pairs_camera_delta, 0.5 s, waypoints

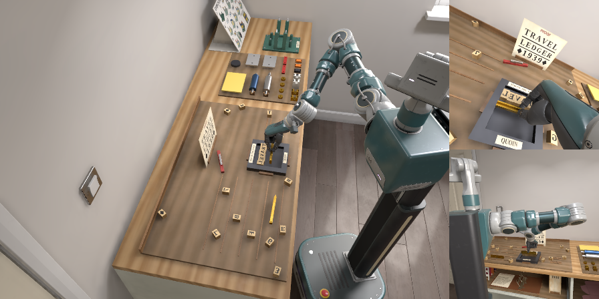R 200 -3 1453, -1 80 60, -94 -21 26, 0, tips 15 41 125, 17 55 126, 6 44 69, -10 41 60, -22 40 55. Base. Camera 2030, -2 -66 -75

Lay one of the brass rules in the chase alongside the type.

position x=-3 y=+4 z=+4 rotation rx=+2.2 ry=-2.5 rz=+4.1 grip=+1 thumb thumb_x=+1 thumb_y=+7 thumb_z=-2 index index_x=+1 index_y=-7 index_z=-2 middle middle_x=+0 middle_y=+0 middle_z=+0 ring ring_x=+0 ring_y=+0 ring_z=+0 little little_x=+0 little_y=+0 little_z=+0 | base forward=+0 left=+0 turn_left=+0.0
